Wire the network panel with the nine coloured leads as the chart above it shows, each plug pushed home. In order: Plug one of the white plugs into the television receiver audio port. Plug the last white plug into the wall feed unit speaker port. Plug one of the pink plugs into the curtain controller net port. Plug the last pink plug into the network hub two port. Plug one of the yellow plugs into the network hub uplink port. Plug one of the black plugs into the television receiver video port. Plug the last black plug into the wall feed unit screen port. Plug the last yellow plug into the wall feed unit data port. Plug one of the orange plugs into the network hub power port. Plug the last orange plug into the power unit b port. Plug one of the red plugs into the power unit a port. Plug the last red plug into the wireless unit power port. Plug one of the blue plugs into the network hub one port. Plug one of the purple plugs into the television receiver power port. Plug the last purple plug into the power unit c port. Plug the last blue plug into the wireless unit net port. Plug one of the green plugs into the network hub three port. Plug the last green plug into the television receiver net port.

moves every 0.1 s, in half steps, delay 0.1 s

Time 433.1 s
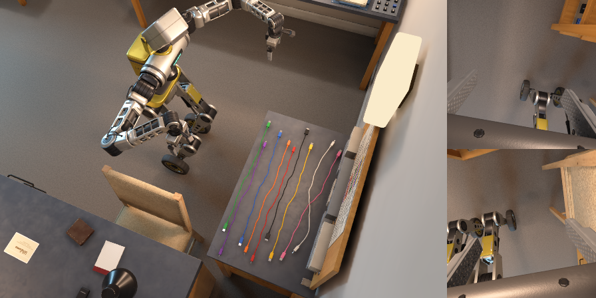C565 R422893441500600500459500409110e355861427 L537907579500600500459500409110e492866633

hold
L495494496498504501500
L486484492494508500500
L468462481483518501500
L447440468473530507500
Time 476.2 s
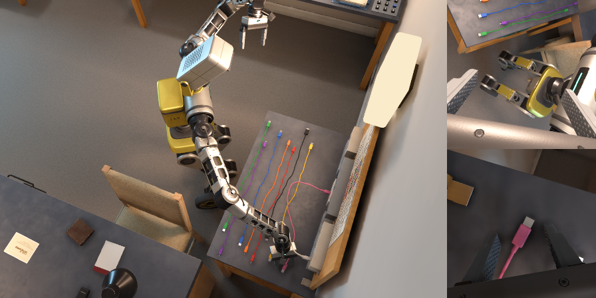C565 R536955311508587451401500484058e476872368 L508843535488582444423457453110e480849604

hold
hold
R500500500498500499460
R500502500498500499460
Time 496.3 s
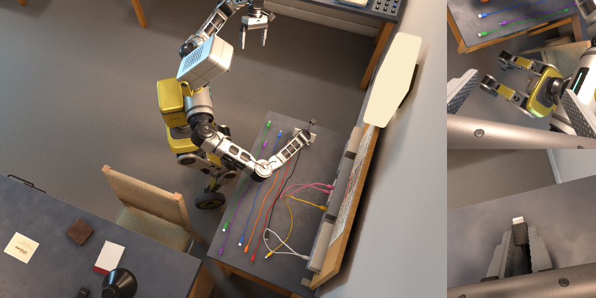C565 R576955482524580556592500460019e512892404 L508843535488582444423457453110e480849604

hold
hold
R498488499
R495474495500502500500
R477460477496514501500
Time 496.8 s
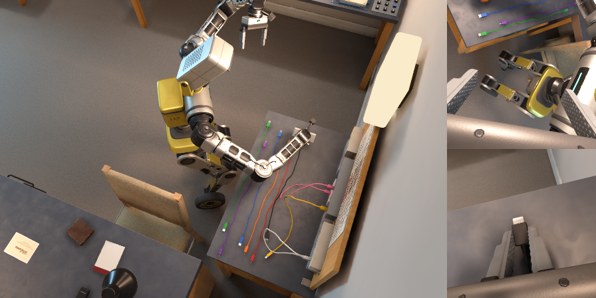C565 R576953482524580556592500460019e512892404 L508844535488582444423457453110e480849604

R456452458493528504500
R432452439490540506500
R415458424489550509500
R409460416488554511500
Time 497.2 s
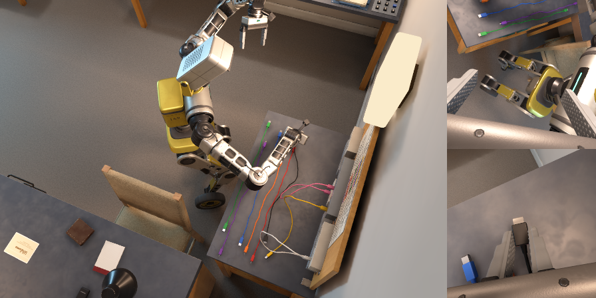C565 R564943471534583544580500440019e507884392 L508844535488582444423457453110e480849604

R410462414488554511500
R418466415491552510500
R427472411495546509500
R435480400496542505500
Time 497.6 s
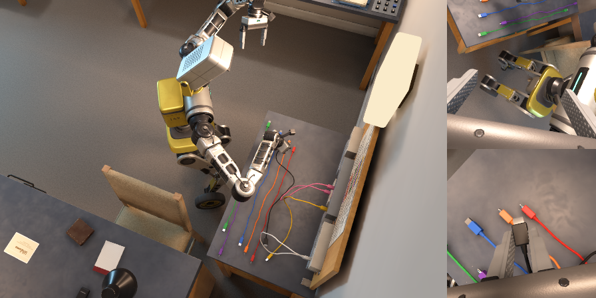C565 R545935453541588523550500413019e493878378 L508843535488582444423457453110e480849604

R438486389497538503500
R442488382499536502500
R444490380499536502500
R444490382499536502500
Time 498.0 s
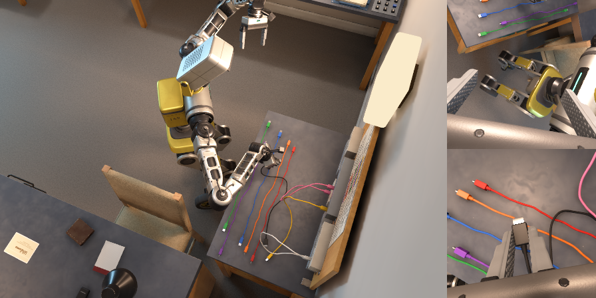C565 R532932428544589510523500403019e470870366 L508843535488582444423457453110e480849604

R444488382499534502500e366458495
R444488382500534500500
R446490383500534500500
R454492383500532500500
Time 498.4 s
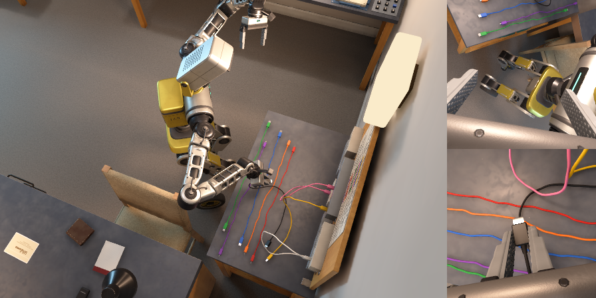C565 R519929402545589499497500400019e440859365 L507843535488582444423457453110e480849603

R471494384499530498500e424476526
R502502384498526493500e463496512
R532512386496522491500e503508497
R554518389495516488500e527516487
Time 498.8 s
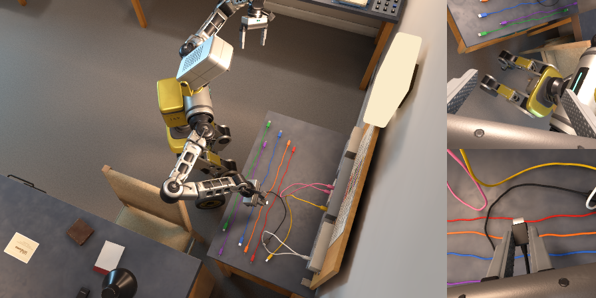C565 R517929374548587487474500404019e425854370 L507843535488582444423457453110e480849604

R564518391496514486500
R567516396496514486500
R566516404496512486500
R570514420494508490500
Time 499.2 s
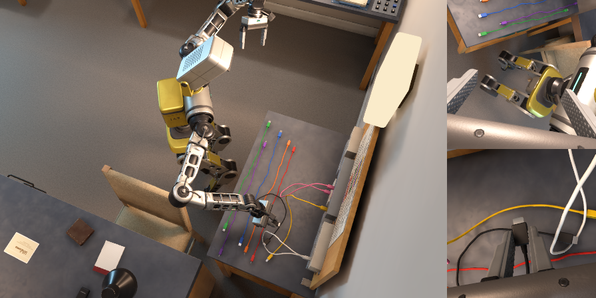C565 R529933353554582480465500406019e432858367 L507843535488582444423457453110e480849604

R577512434496506493500
R583510451
R583510463
R583508471
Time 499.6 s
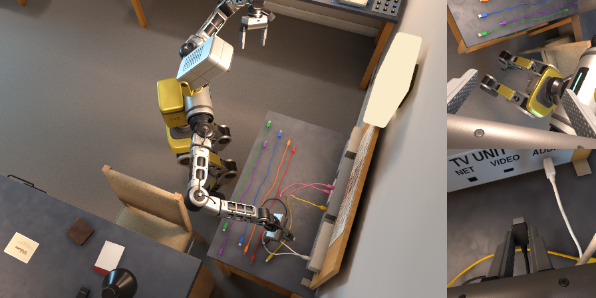C565 R545935339556579477462500408019e447862364 L508843535488582444423457453110e480849604

R578506474
R557504481
R536502489
R518500497
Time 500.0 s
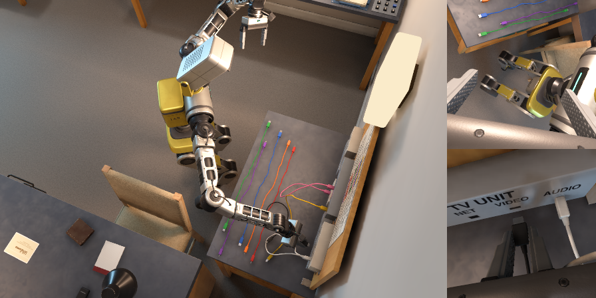C565 R560937333556579476461500408019e464868365 L508843535488582444423457453110e480849604

hold
hold
hold
hold
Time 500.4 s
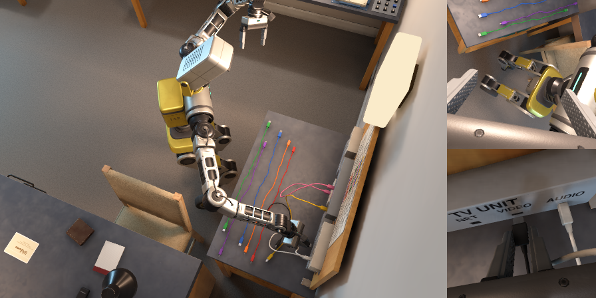C565 R560937333556579476462500408019e464868365 L508843535488582444423457453110e480849604

hold
R500502500
R500504500
R507502498
R514500494
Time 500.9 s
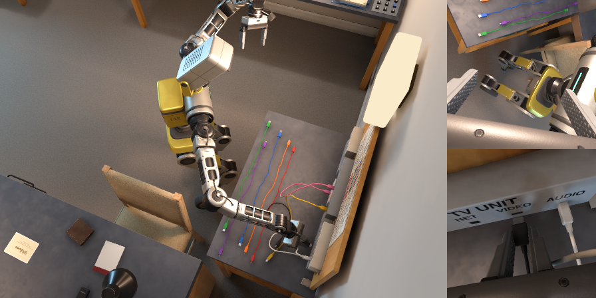C565 R560937333556579476462500408019e464868365 L508843535488582444423457453110e480849604

R519500493
R519502493
R521502491
R524502490
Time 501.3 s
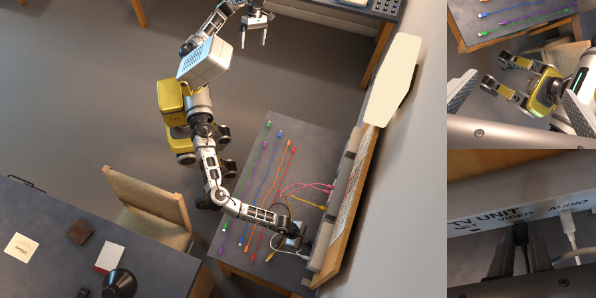C565 R563937332556580477462500408019e468869366 L507843535488582444423457453110e480849604

R521502491
hold
hold
R509502496
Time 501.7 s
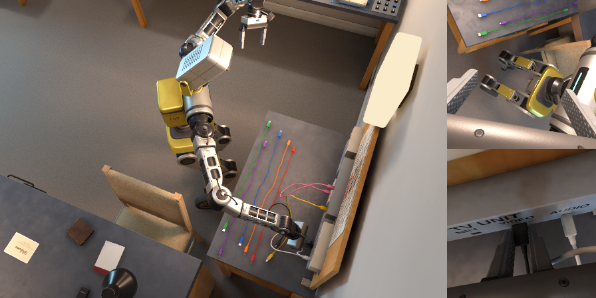C565 R564937332555581477461500408019e470870366 L507843535489582444423457453110e480849604

R502502499499502496512
R502502499
hold
hold
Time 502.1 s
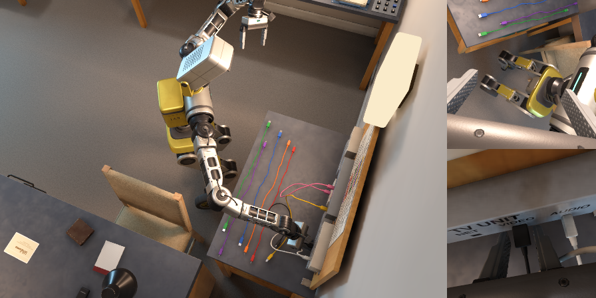C565 R564937331556580477461501408031e469870366 L508844535488582444423457453110e480849604

R496498501
R489488503
R481476509
R471462521500502500500
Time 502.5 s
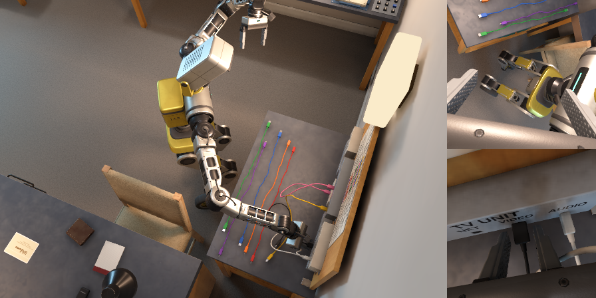C565 R563935332556579476461500408031e467869365 L508843535488582444423457453110e480849604

R461456535500508500500
R454462553500520500500
R452470567500530500500e452492495
R443472563498544501500
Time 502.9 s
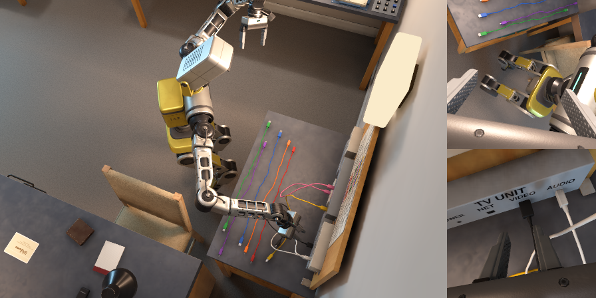C565 R552926344552579469449500414031e454865364 L507844535488582444423457453110e480849604

R431470551495556503500
R425470539493562502500
R424480533495566503500
R431508530499570504500
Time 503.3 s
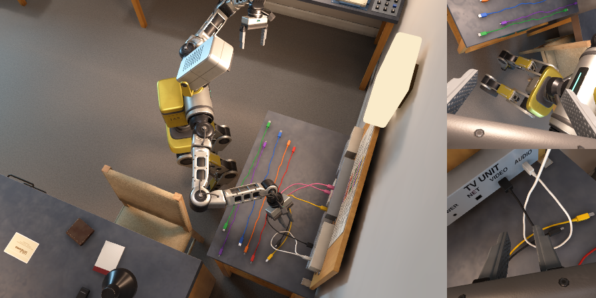C565 R539920353536578448420497440031e450864364 L507843535488582444423457453110e480849603

R441536533503572505500
R456554529507574504500
R475562522510574503500
R508556508513570499500
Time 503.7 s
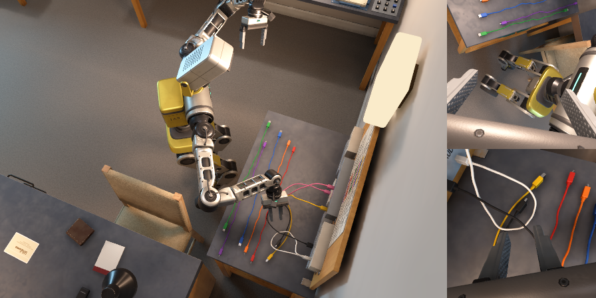C565 R528928359503580441400497491031e459866364 L507843535488582444423457453110e480849603

R535544493514564496500
R550538479513562491500e575518523
R549538468511556491500e570512526
R528538454508538492500e539510517
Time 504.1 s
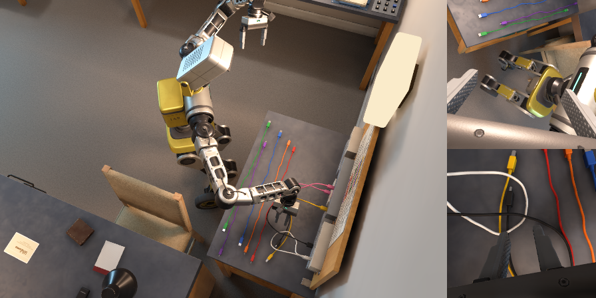C565 R536939355478587456410499544031e480872370 L508843535488582444423457453110e480849604

R500540442505520495500
R480538438
R476534443
R479526457
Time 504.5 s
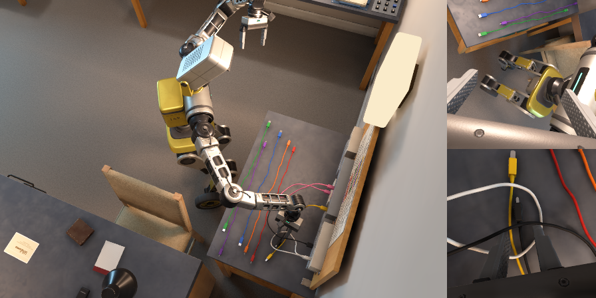C565 R535947344475588460415500552031e481874370 L508843535488582444423457453110e480849604

R487516473
R493506488
R497502495
hold
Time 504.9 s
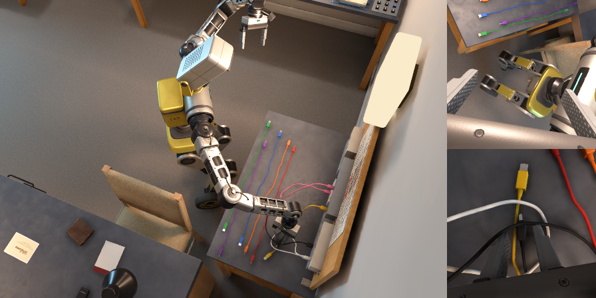C565 R532950339476588460414500552031e479874370 L508844535488582444423457453110e480849604

hold
R500508500485506508495
R501516498470512518500
R499520496464512523500
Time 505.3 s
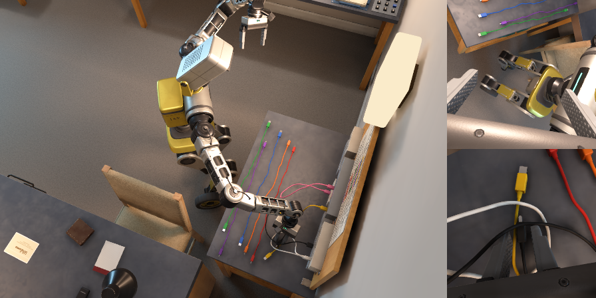C565 R532951339471584454416500554026e481875370 L507843535488582444423457453110e480849604

R497516495467508522500
R497510497480504513500
R499504498493502504474
hold
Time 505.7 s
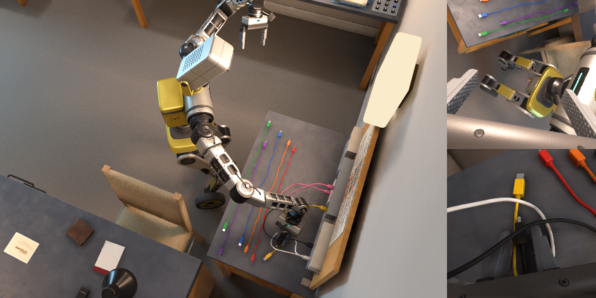C565 R531954338458569441419500559013e491881377 L508844535488582444423457453110e480849604

hold
hold
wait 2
R509496513505500497500
R517490528510498493500
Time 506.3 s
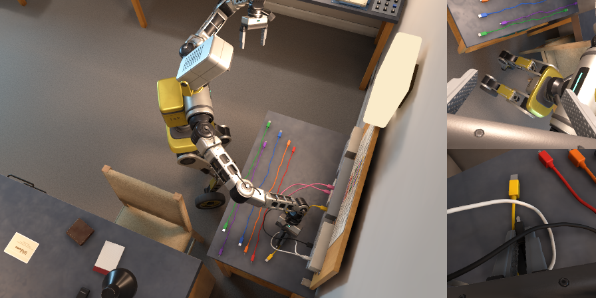C565 R531954338458569441419500559011e492882378 L507843535488582444423457453110e480849604

R525478544521494485500
R527462558531490480500
R517444563530482483500
R503432557523474492500
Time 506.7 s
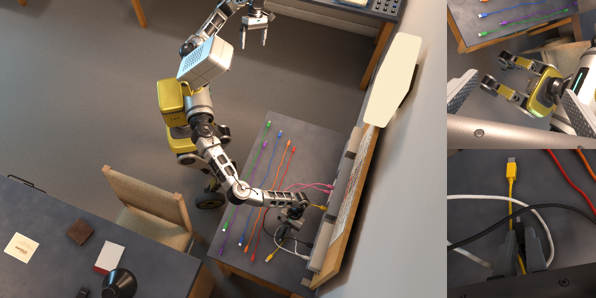C565 R537949347468581451416501555011e487877374 L508844535488582444423457453110e480849604

R492424537513464506500
R485420515502454521500
R487422494497448534500
R489422478494446544500
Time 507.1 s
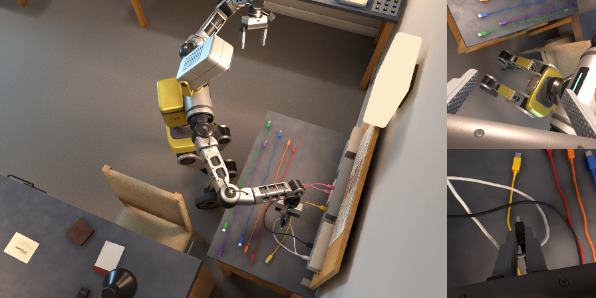C565 R536932356479585452405493530011e478871369 L507843535488582444423457453110e480849604

R492422471488446549500
R494424471484446548500
R494434476484450541500
R494444477484456535500
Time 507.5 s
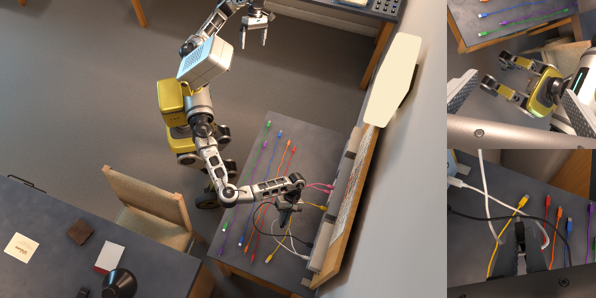C565 R533914349474571434411457488011e477869369 L508844535488582444423457453110e480849604

R496450478483458532500e485486494 Le501500498
R502452478477452537500e483488493
R511458474471444544500e479498492
R518478474467444545500
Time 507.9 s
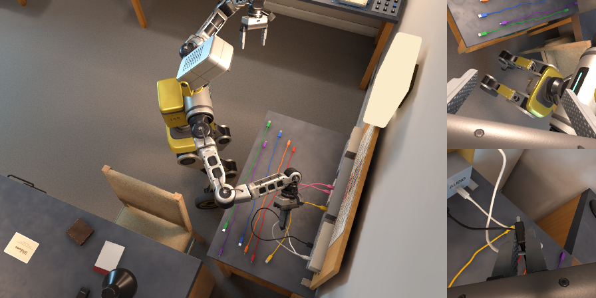C565 R533902345484553417434431469011e473867367 L508843535488582444423457453110e480849604

R525494476465446542500
R529500477461448541500
R531502480459448536500
R529502477458450532500
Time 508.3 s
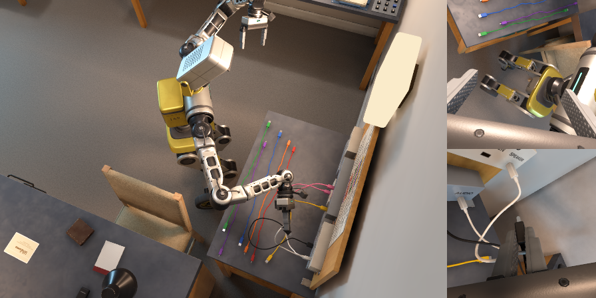C565 R538901340505530405470409470011e470868366 L508843535488582444423457453110e480849604

R531502478459452528500
R540506476465460521500
R549506474474472511500
R556508472486486504500
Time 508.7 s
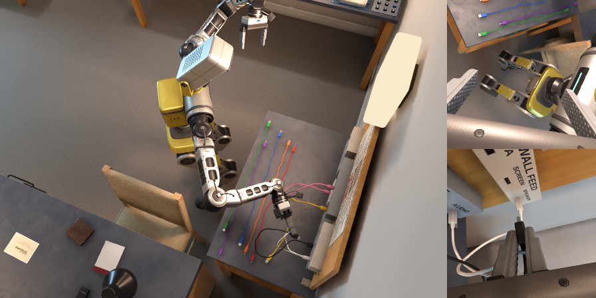C565 R545901334534505406497400494011e465869365 L507843535488582444423457453110e480849604

R558508473
R545506480
R528504489
R514500496
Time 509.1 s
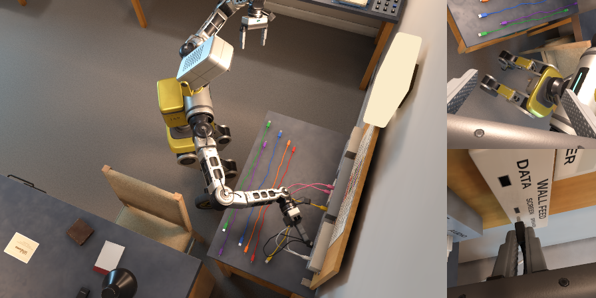C565 R557903329540499408500400501011e472870367 L508844535488582444423457453110e480849604

hold
R500500500
hold
hold
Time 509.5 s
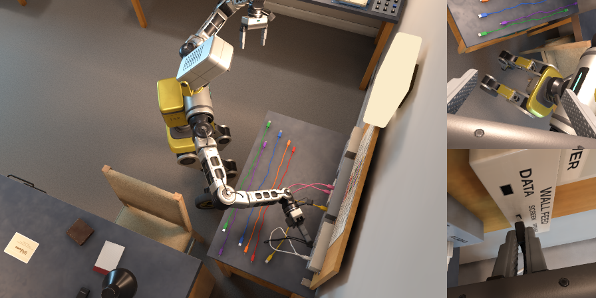C565 R559903328540500408499400500011e473871367 L508843535488582444423457453110e480849604

hold
hold
R498500499
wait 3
R502502499500496500500
R505502497500494500500
R507500496
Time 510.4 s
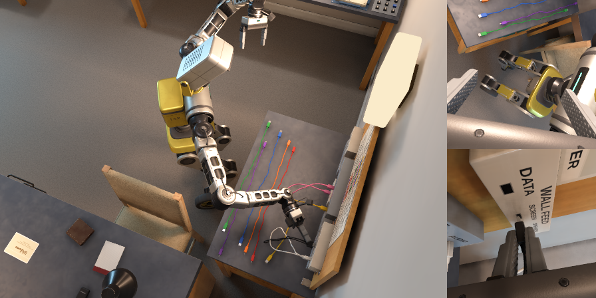C565 R559903328541500409499400500011e473871367 L508843535488582444423457453110e480849604

R510500494
R511502497
R512502495
hold
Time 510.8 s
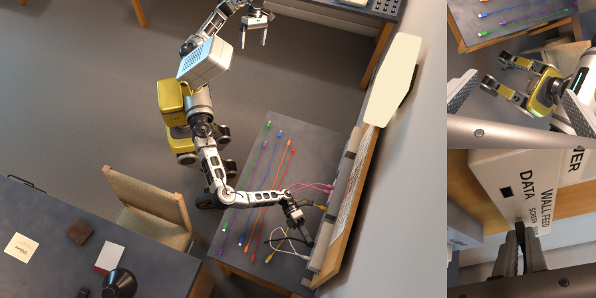C565 R560903327542499409499400500011e474871367 L507843535488582444423457453110e480849604

R509502496
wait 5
R507504498
hold
R508500500
R507500498
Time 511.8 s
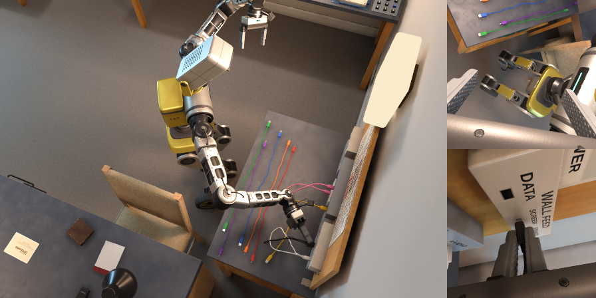C565 R560903327541499409499400500011e474871367 L507843535488582444423457453110e480849604

hold
hold
R505502495
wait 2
R505504497
R505506497
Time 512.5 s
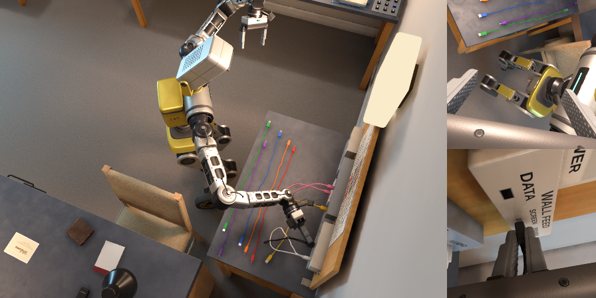C565 R560903327542499409499400500011e474871367 L507843535488582444423457453110e480849604

hold
R506506500
hold
R508506500501498502500
R508504502
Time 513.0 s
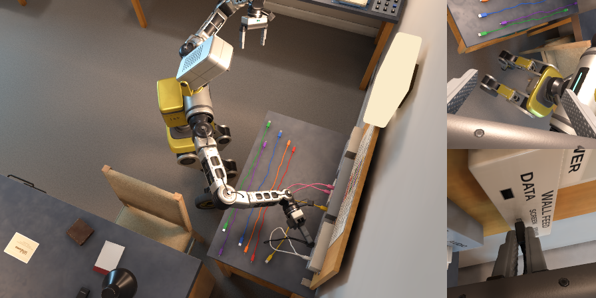C565 R560903327542499409498400501011e474871367 L507843535488582444423457453110e480849604

hold
R510502503
hold
R510500503
R508498502
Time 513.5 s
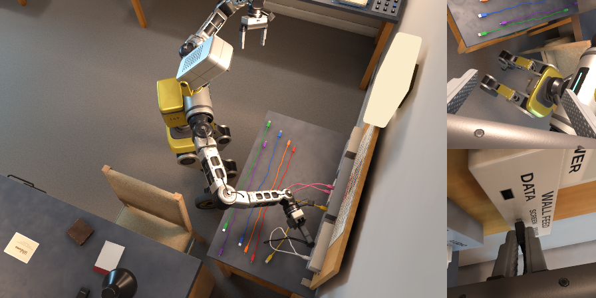C565 R560903327541499409499400500011e474871368 L507843535488582444423457453110e480849604

hold
R508496500
hold
R507496498
